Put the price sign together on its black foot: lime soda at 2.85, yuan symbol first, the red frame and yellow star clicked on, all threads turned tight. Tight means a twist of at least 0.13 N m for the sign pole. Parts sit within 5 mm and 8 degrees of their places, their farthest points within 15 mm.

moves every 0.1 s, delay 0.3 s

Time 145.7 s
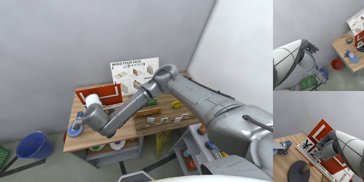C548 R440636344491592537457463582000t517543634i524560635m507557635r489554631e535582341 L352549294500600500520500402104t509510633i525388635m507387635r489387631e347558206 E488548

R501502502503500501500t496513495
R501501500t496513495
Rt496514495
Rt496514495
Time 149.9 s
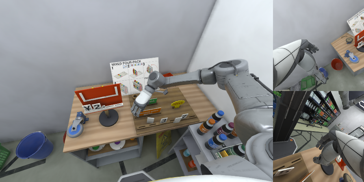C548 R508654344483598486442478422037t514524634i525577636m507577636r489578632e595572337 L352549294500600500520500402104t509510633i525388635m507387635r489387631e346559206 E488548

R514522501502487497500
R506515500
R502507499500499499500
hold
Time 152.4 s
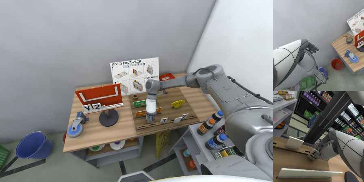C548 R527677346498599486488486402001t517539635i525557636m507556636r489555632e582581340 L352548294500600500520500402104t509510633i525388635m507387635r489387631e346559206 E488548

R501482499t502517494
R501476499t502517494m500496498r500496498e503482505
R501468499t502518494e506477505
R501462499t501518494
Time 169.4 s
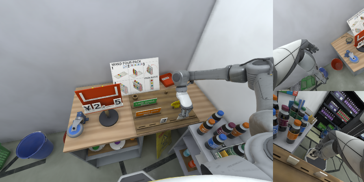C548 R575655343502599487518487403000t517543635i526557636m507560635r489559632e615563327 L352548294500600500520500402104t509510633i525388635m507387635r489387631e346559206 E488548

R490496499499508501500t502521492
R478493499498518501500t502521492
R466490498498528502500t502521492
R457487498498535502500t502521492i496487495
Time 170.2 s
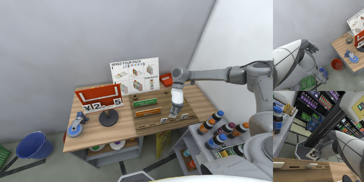C548 R557650343494599484474483405000t517543635i526557637m507560635r489559631e616565325 L352549294500600500520500402104t509510633i525388635m507387635r489387631e346559206 E488548

R450484497499541505500t502520492e515499486
R450484497499541505500t502520492
R450485496500542505500t502520493
R450485496501541505500t501520493
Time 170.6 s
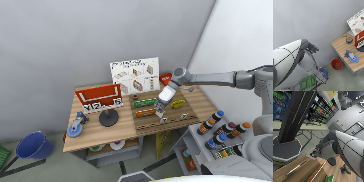C548 R535644343482598489424479438000t517543635i525558637m507560635r489558631e622567320 L352548294500600500520500402104t509510633i525388635m507387635r489387631e346559206 E488548

R459486496501533505500t501520493
R468488497501526504500t501521493m500496499
R471490496501522503500t501521493
R469489495501521504500t501521492e454448539 Le500498500
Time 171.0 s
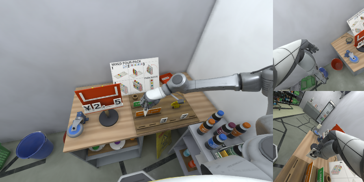C548 R513638343475597502404475490000t517543635i525557637m507559635r489558631e624564318 L352548294500600500520500402104t509510633i525388635m507387635r489387631e346558207 E488548

R466488496501525504500t501520492r500497499e438451541
R465488497502529502500t501520492m499496498
R461488498503533500500t501520492
R455487497503537501500t501520492e412504531
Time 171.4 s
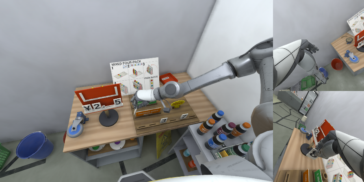C548 R499633342472595512408470523000t517543635i525558637m507559636r489558631e612548331 L352548294500600500520500402104t509510633i525388635m507387635r489387631e346558206 E488548

R450486495504540501500t501520492e400518525
R447485495504541500500t501520492e395527513
R448489496504539500500t501520492e399532501
R452496501504535501500t501520493e415533492
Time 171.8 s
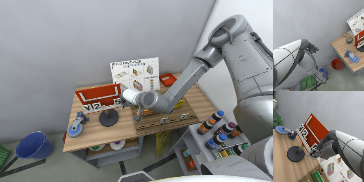C548 R481628343479594527431467565000t517543635i525558637m506559635r488558631e580540346 L352548294500600500520500402104t509510633i525388635m507387635r489387631e346558206 E488548

R464504506503526501500t500520493e440529489
R481510510502514500500t500520493
R494511509t500521493
R500507505t500520493
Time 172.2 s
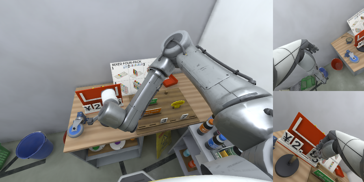C548 R462625344497593538475463589000t517543635i525557637m506559635r488557631e541551348 L352549294500600500520500402104t509510633i525388635m507387635r489387631e347558206 E488548

R501501500500500501500t500520492
Rt500520492
Rt500520492
Rt500520493
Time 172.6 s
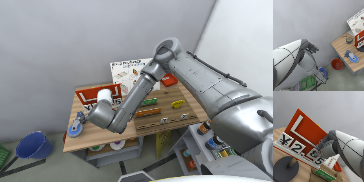C548 R458629347500592539481462591000t517543635i525558637m506559635r488557631e533557346 L353548294500600500520500402104t509510633i525388635m507387635r489387631e347558206 E488548

Rt500520493m500497499
Rt500520493
Rt500520493
Rt499520492
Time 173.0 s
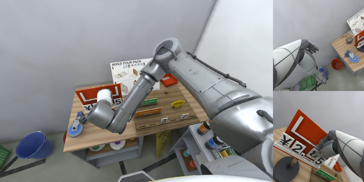C548 R458629347500592539482462591000t517543635i525557637m506559635r488557631e533557346 L352549294500600500520500402104t509510633i525388635m507387635r489387631e347558206 E488548

R501500499t499520492
R501503500500497500500t499520492
R502507501499494500500t499520492
R503508501499495500500t499520493
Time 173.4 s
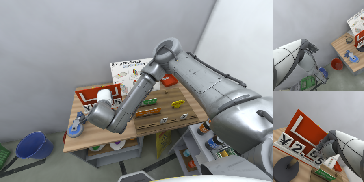C548 R458629347500592539482462591000t517543635i525558637m506559635r488558631e533557346 L352548294500600500520500402104t509510633i525388635m507387635r489387631e347558206 E488548

R503507500t499520493
R502505500t499520493
R500504500t499520492
R500503499t499520492e496500499
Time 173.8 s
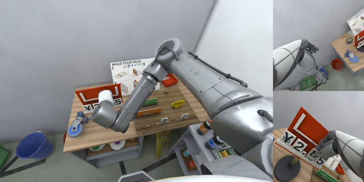C548 R458632348498593538476463590000t517543635i525557637m506559635r488557631e535558346 L352549294500600500520500402104t509510633i525388635m507387635r489387631e347558206 E488548

R501502499t499520492
Rt498520493
R501501500t498520493
R500501499t498520493
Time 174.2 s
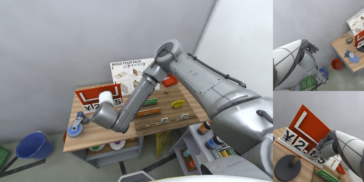C548 R458634348498593538476463590000t517543635i525557637m506559635r488557631e534559346 L352549294500600500520500402104t509510633i525388635m507387635r489387631e347558206 E488548

R499500498t498520493
R500500499500500501500t498520492
R502501499500500502500t498520492
R504501500499500504500t498520492
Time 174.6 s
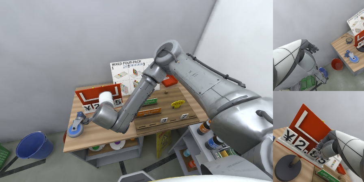C548 R458635348498593538476463590000t517543635i525557637m506559635r488557631e534559346 L352549294500600500520500402104t509510633i525388635m507387635r489387631e347558206 E488548

R506502501498500506500t498520493
Rt498520493
R503500499t498520493
Rt498520493
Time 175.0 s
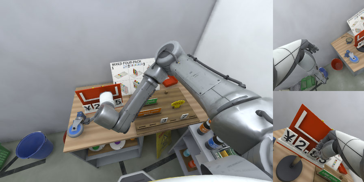C548 R458635348494593537478463590000t517543635i525557637m506559635r488557631e536560346 L352549294500600500520500402104t509510633i525388635m507387635r489387631e347558206 E488548

Rt497520493
Rt497520493
R502500500501500501500t497520493
R502501501503500501500t497520492
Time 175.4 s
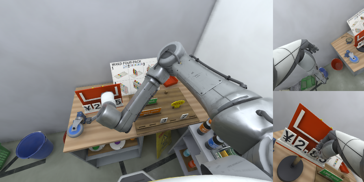C548 R459636348492593536479463590000t517543635i525557637m506559635r488557631e538561347 L352549294500600500520500402104t509510633i525388635m507387635r489387631e347558206 E488548

R502502501506500501500t497520492
R501503502508500502500t497520492e493505498
R501504503509500502500t497520493
R501504504507500502500t497520493
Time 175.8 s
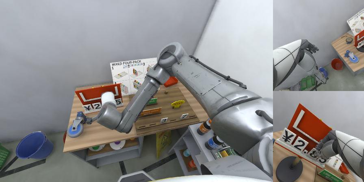C548 R459636349491592539479460589000t517543635i525558637m506559635r488558631e538562346 L352549294500600500520500402104t509510633i525388635m507387635r489387631e347558206 E488548

R501503503505500501500t497519493m500496498
R502503502t496519493
R502502501t496519493
Rt496519493
